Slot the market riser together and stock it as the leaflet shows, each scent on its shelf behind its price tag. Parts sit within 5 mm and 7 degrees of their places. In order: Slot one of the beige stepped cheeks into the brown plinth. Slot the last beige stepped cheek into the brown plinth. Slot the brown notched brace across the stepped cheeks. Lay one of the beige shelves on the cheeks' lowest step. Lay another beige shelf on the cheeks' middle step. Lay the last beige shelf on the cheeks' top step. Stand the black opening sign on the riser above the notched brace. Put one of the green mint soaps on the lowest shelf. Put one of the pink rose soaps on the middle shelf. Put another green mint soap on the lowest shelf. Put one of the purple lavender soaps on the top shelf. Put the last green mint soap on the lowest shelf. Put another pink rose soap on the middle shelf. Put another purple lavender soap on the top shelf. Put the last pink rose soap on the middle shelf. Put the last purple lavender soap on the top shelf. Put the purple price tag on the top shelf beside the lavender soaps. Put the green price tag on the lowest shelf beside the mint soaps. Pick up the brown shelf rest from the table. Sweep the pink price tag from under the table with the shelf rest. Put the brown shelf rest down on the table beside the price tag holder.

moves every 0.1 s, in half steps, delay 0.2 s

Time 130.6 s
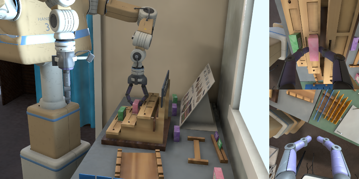C517 R455575466501600495523495403015t500484646i500515647e409480451 L510621579499600500598501481024t500520646i500479647e521522623

L500478502t500508500
L502460504t500507501
L509446521t500505501
L518440541500498500500t500500501
L532464572t500498500
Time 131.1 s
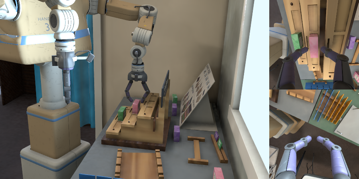C517 R455575466501600495523495403015t500484646i500515647e409480451 L511615580499600500598501481037t500528646i500474647e521520624

L545492597500496500500t500497500
L548506609500496500500
L550508609500496500500e483490593
L550510609502496498500e477492587
L548512605502496498500e474496577
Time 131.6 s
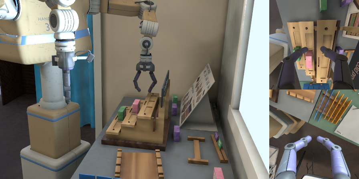C517 R455575466501600495523495403015t500484646i500515647e409480451 L522610603499600499599501484036t500526646i500474647e521514647

L545526599500496498500e475506561
L541540588500496498500e480512541
L534556574
L525570557500498498500
L516580539500498498500
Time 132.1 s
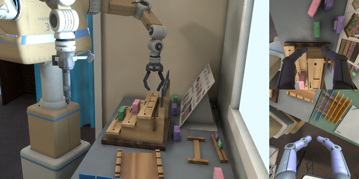C517 R455575466501600495523495403015t500484646i500515647e409480451 L535618629499600500599501488035t500526646i500474647e514514666

L507578522
L501566510
L498546500
L498522498
hold
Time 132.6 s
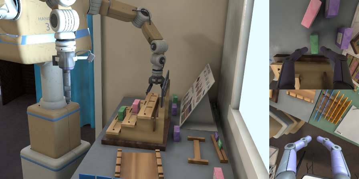C517 R455575466501600495523495403015t500484646i500515647e410480451 L539639638499600500599501489035t500526646i500474647e514525663

L496498500
hold
hold
R498502500 L498494498
R496508500e502524496 Le504500498
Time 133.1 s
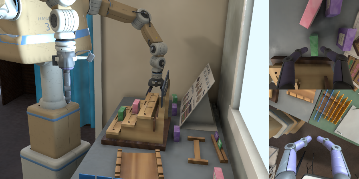C517 R455575466501600495523495403015t500484646i500515647e409480451 L539641638500600500599500489035t500526646i500474647e514527662

R496516500e500540492 Le504504502
R496522500e500544492 Le502510508
R498526500e502546494 Le499512510
R498532500e502552494 Le499514510
R496534500e502554494 Le499516510
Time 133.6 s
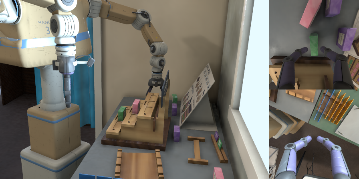C517 R455579466501600495523495403015t500484646i500515647e409486449 L539640637500600500599500489035t500526646i500474647e514528663

R496536500e502556494 Le499516510
R496538500e502556496 Le499518510
R496538500e502558496 Le497522512
R496536500e502556496 Le497522512
R498532500e504552498 Le498520508
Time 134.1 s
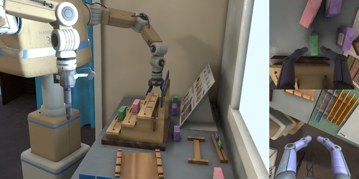C517 R455590466501600495523495403015t500484646i500515647e409501448 L539640637500600500599500489035t500526646i500474647e513532668

R498530500e504548498 Le500520504
R498524500e504540498 L498498500e500516502
R496518500e504534498 Le500512500
R496512500e502522498
Re504512500
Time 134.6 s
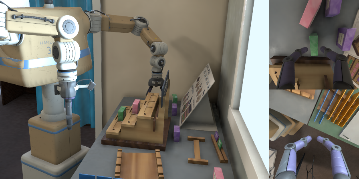C517 R455598466501600495523495403015t500484646i500515647e409515447 L539640637500600500599500489035t500526646i500474647e512537671

hold
hold
hold
L498516500t500495500i500505500
L498532498
L496528500t500495500i500505500
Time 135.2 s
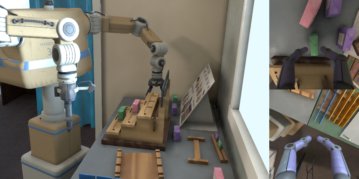C517 R455600466501600495523495403015t500484646i500515647e409518446 L539641637500600500599500489035t500526646i500474647e512538672

L496518500t500495500i500505500
L496508500500498498500t500495500i500505500
Lt500499500i500505500
Lt500495498i500506498
L498494500t500488495i500517493
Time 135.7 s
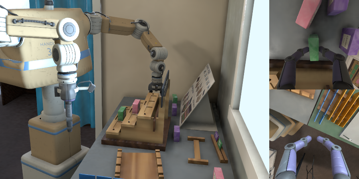C517 R455600466501600495523495403015t500484646i500515647e409518446 L539647637500600500599500489023t500520647i500480647e513541669

L498476500t500480491i500526487
L498454500t500480491i500527487
L498424500t500480491i500528487
L496398496
L492382492
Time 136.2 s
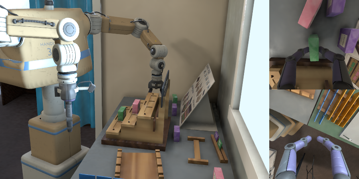C517 R455600466501600495523495403015t500484646i500515647e409518446 L539642638501600500599499490020t500518646i500482646e512539671

Re502502500 L487380483e496452504
L476386465502502502500e507442484
L463396444e514430471
L446422423502502502500e521428451
L435450408502502502500e528440435
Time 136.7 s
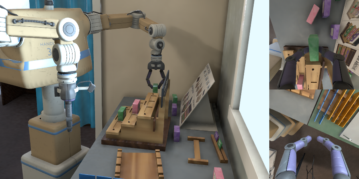C517 R455600466501600495523495403015t500484646i500515647e409518446 L536613633501600500599499489020t500518645i500482646e509527676

L431476400500504502500
L428492394500504502500
L426502394
L426506392500504504500
L426508394e517490373
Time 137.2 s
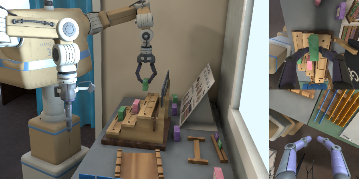C517 R455600466501600495523495403015t500484646i500515647e409518446 L520602609501600501599499486020t500518645i500482646e516513658

L426508394498504502500e505492370
L428510398e495502374
L429518402498502502500e487518377
R498498502 L437538412498502502500e482532389
L448558427498502500500
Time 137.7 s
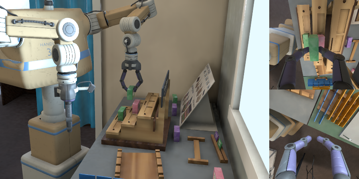C517 R455600466501600495523495403015t500484646i500515647e409518446 L501605580500600501599500484020t500518645i500482646e519511624

L465574450498502500500
L478582469
L489570487
L496552498
L500528504
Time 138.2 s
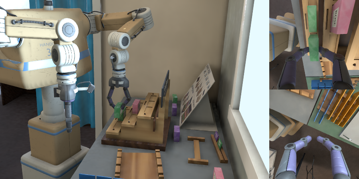C517 R454600465501600495523495403015t500484646i500515647e409518446 L489622562500600502598501482020t500518645i500482646e515524600

hold
hold
hold
L500500502
L500506504502502500500
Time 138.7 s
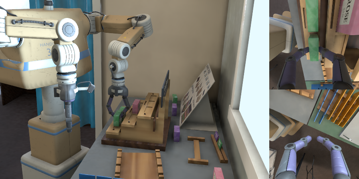C517 R455600466501600495523495403015t500484646i500515647e409518446 L489629562500600501598500482020t500518645i500482646e514530598

L500506504
L500506504
L498506504
L498504502
L500502502
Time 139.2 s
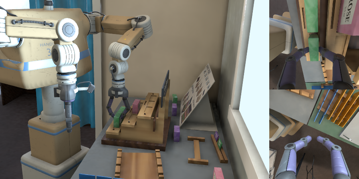C517 R455600466501600495523495403015t500484646i500515647e409518446 L489631562500600502598501481020t500518645i500482646e514531598

L500502504
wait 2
L498498502t500490497i500515495
Lt500499500i500501500
L498496502t500502500i500498500
Lt500504500i500496500
Lt500506500i500495500
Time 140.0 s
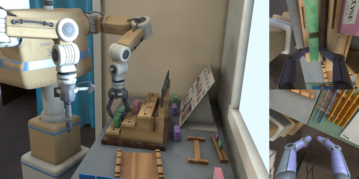C517 R455600466501600495523495403015t500484646i500515647e409518446 L489632562500600502598501481021t500519646i500481646e514532597

L500494502t500506500i500495500
L500478502t500504500
L502460504t500503500
L502436506
L503416512498500500500
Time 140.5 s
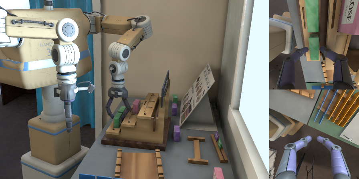C517 R454600466501600495523495403015t500484646i500515647e409518446 L489630562500600502598500481034t500525646i500475647e514531597

L514404529
L527406550498500502500
L542428572496500502500
L555458591494498502500
L560488601494498502500
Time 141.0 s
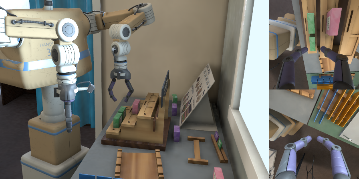C517 R454600465501600495523495403015t500484646i500515647e409518446 L493608567500600499598500481036t500526646i500474647e517516609

L560510601494500502500
L562520602494500502500
L561522599494498502500e479528625
L561522599494498500500
L561522599494498500500
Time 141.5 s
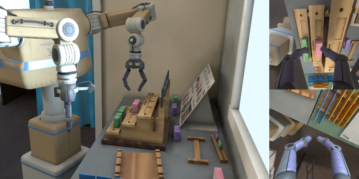C517 R455600466501600495523495403015t500484646i500515647e409518446 L509606593498600492598500482036t500526646i500474647e520517647

L560524601494498500500
L559522597494500500500
L561522598494500500500
L561522598494500500500
L561522599494498498500
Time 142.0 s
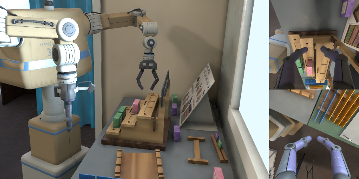C517 R455600466501600495523495403015t500484646i500515647e409518446 L526613620497599485599501483036t500526646i500474647e508526677

L559520595494498498500
L559520595494500500500
L559522593494500500500
L557532587496500500500
L552544579496500498500
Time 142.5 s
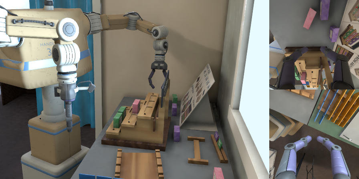C517 R455600466501600495523495403015t500484646i500515647e409518446 L543620647496598478599501484036t500526646i500474647e501531685

L539560560
L526568537498500498500
L513562517
L504548504
L500524496
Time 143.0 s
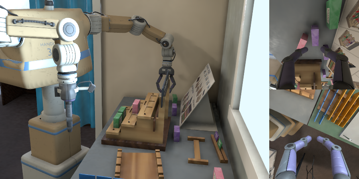C517 R455600466501600495523495403015t500484646i500515647e409518446 L555634667495596474599501485036t500527646i500474647e509538675

hold
L496498496
hold
hold
hold
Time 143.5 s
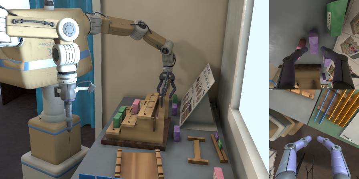C517 R455600466501600495523495403015t500484646i500515647e409518446 L556641668496596474599500485036t500527646i500474647e510543672

L496496496
L496494496
hold
hold
hold
L496512498t500496500i500505500
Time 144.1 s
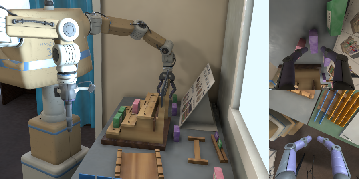C517 R455600466501600495523495403015t500484646i500515647e409518446 L556641667496596474599500485036t500527646i500474647e510542673

L496528498
L496526500t500496500i500505500
L496514500t500496500i500505500
L496506498t500496500i500505500
Lt500496500i500505500
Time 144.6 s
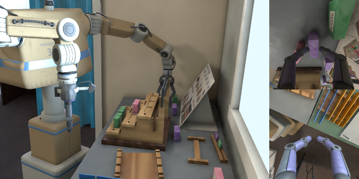C517 R455600466501600495523495403015t500484646i500515647e409518446 L556646667496596474599500485027t500522646i500479647e511546671

Lt500497499i500505498
Lt500490496i500516493
Lt500483493i500526488
L498494500t500484493i500524489
L496476500t500491497i500515495
L494454498t500493497i500511496
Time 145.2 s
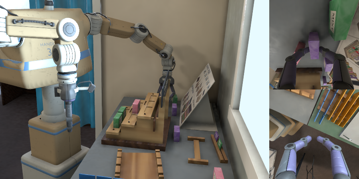C517 R455600466501600495523495403015t500484646i500515647e409518446 L556647667496596474599500485021t500519645i500482646e511547670

L490428491t500493498
L483408479t500492497i500513495
L466410454t500489496i500516494
L452416431t500487495i500518492
L448424419t500485494i500521491
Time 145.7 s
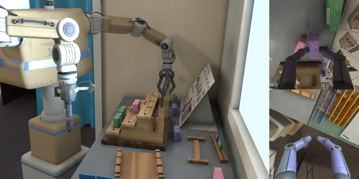C517 R455600466501600495523495403015t500484646i500515647e409518446 L555633665497597474599499485021t500520646i500482646e508537678

L449428411t500484493i500524489
L451434405t500482493i500526488
L455436403500502502500
L457438399
L460440396
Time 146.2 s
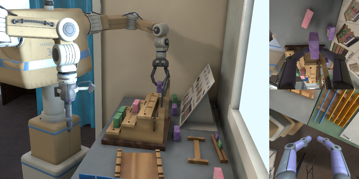C517 R455600466501600495523495403015t500484646i500515647e409518446 L542614643497597474599499485020t500519645i500483646e499531687

L464444396
L468444392498502504500e545464440
L472448390e546452430
L474450388498502502500e542448422
L478454389e541460414
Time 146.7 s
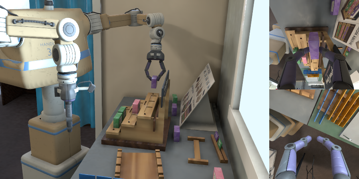C517 R455600466501600495523495403015t500484646i500515647e409518446 L533599616496597475599500484020t500519645i500483646e507525678

L480460391500502500500e535460408
L484484393e529464403
L487514407498502500500e525490415
L492548435e522518437
L496572470
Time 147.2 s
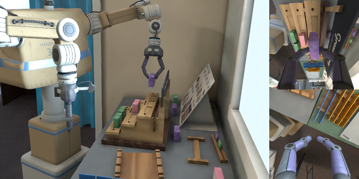C517 R455600466501600495523495403015t500484646i500515647e409518446 L528589586495597475598500482020t500519645i500483646e517513654

L498570492498500500500
L498550502
L498526504
L498506502
hold
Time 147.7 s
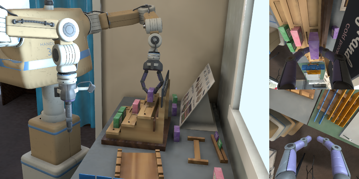C517 R455600466501600495523495403015t500484646i500515647e409518446 L527605576495597475598500481020t500519645i500483646e521520644

hold
hold
hold
L498498504
hold
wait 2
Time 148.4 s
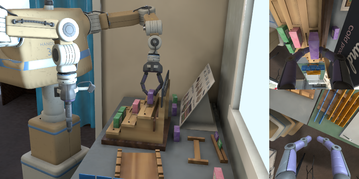C517 R455600466501600495523495403015t500484646i500515647e409518446 L527606576495597474598500482020t500519645i500483646e521521645

L498502500
L498506500
L498506500
L498506502
L498504502
L498504502
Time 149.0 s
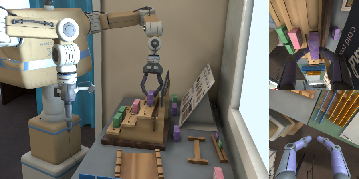C517 R455600466501600495523495403015t500484646i500515647e409518446 L528608576495597474598500481020t500519645i500483646e521522645

hold
L498502502
hold
hold
Lt500487495i500520492
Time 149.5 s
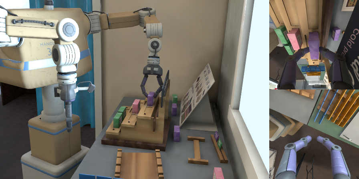C517 R455600466501600495523495403015t500484646i500515647e409518446 L528609576495597474598500481020t500519645i500483646e522523645

Lt500495499i500507498
Lt500501500i500499500
Lt500503500i500497500
L498496500t500505500i500496500
L498492500
L498478500t500502500i500496500
L496460502t500501500
L496436508t500501500i500497500
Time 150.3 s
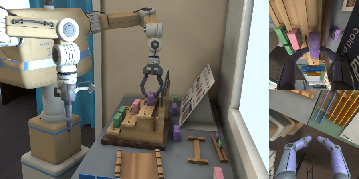C517 R455600466501600495523495403015t500484646i500515647e409518446 L528609576495597474598500481030t500524646i500478646e522523644

L493424522504500500500
L485452557512498499500
L481492593518496497500e485486545
L486518609520494497500e483494547
L496528612522494497500e484494541
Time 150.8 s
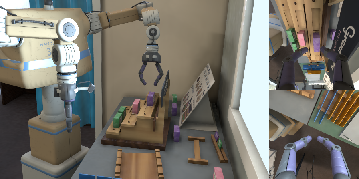C517 R455600466501600495523495403015t500484646i500515647e409518446 L526596585497598479598500483034t500525646i500475646e519516650

L506532612524494497500e486500535
L514534609524494495500e488508535
L522534609524496495500
L530536608524496493500
L538536604524494493500
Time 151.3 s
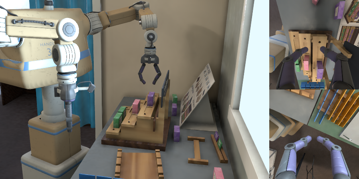C517 R455600466501600495523495403015t500484646i500515647e409518446 L527604615501600499599499488034t500525646i500475646e514516663

L543534601524494493500
L551536599524494493500
L555536593522494493500
L563536594523496491500
L567534590523496491500
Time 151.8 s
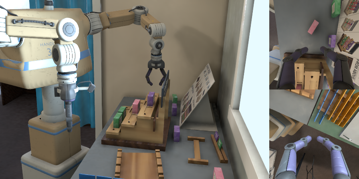C517 R455600466501600495523495403015t500484646i500515647e409518446 L539615643504598520600497493034t500525646i500475646e512522670

L569534586523496491500
L573534584523496489500
Re504498502 L576534580523496489500e522548459
L574536574521496491500e519562451
L561550561517498491500e519574445
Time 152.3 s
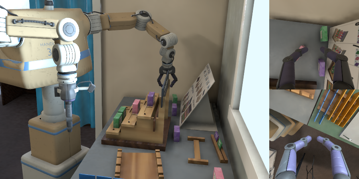C517 R455600466501600495523495403015t500484646i500515647e409518446 L559625668508592539600492497034t500525646i500475646e516528665

L548562545512500493500e509584438
L525558523506500494500
L508548508
L500524500
hold
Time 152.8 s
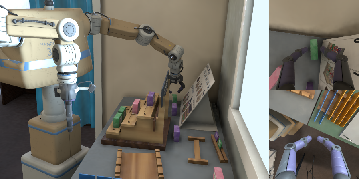C517 R455600466501600495523495403015t500484646i500515647e409518446 L572639681511586549599489498034t500526646i500475646e519547651

hold
hold
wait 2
L494496498
hold
hold
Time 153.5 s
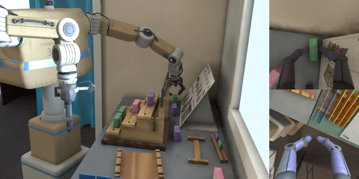C517 R455600466501600495523495403015t500484646i500515647e409518446 L572642681512586549599488498034t500526646i500475646e519550649

hold
L496512498t500496500i500504500
L496528498502500500500
L494526500i500504500
L494516500t500496500i500504500
Lt500496500i500504500
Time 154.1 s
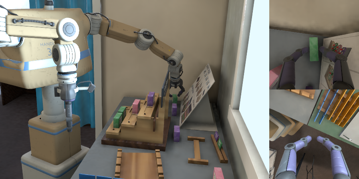C517 R455600466501600495523495403015t500484646i500515647e409518446 L572645681511586550599488498029t500523646i500477646e519554645

L494498500i500504500
Lt500498499i500505499
Lt500491496i500515494
Lt500483493i500525489
L494492500t500482492i500527487
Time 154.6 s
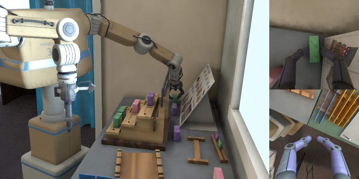C517 R455600466501600495523495403015t500484646i500515647e409518446 L572648681512586550599488498023t500520646i500480647e518558642

L494476500t500482493
L492454498i500527488
L485428489
L473410478
L456412460500502500500
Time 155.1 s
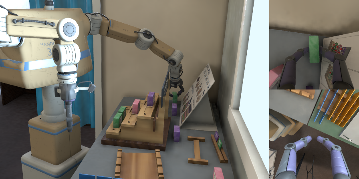C517 R455600466501600495523495403015t500484646i500515647e409518446 L571642680512586550599488497020t500518645i500481646e519552647

L439422441500504502500
L428446426500504502500e499454510
Re506502502 L418466417500504502500e509452480
Re502502500 L413476415500502502500e516454459
L411480413500502504500e520456437
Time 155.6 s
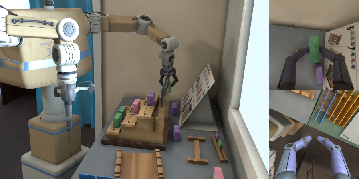C517 R455600466500600495523495403015t500484646i500515647e409518446 L558623665515586549599487493020t500518645i500482646e517534662

L411482415502504504500e520456423
L413480415502504502500e517458411
L413482415500502502500e511462402
L412482417500502504500e502464388
L413482415502504504500e497472382
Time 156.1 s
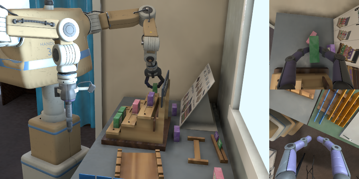C517 R455600466500600495523495403015t500484646i500515647e409518446 L535618642517586548598487489020t500518645i500482646e521522646

L415482415502504502500e487476381
L413482415500502502500e476480385
L412484417500502502500e464482386
L416498417500504502500e454492383
L422516424502504502500e458514396
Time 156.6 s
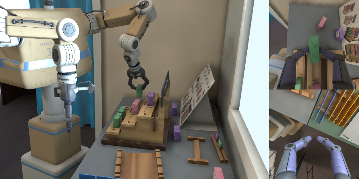C517 R455600466501600495523495403015t500484646i500515647e409518446 L512614618519586547598487485020t500518645i500482646e519514616

L439544441e466548418
L458564462500502502500e475564441
L477564483
L490546495
L496526502
